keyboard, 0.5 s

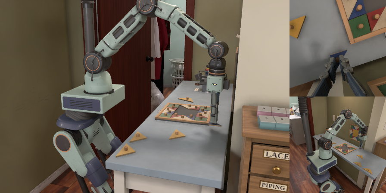R 288 402 1121, 0 100 0, 40 0 91, 11. Base. Camera 461, 0 27 96, 100 0 0

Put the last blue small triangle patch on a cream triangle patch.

> a30 r12 w94 x11
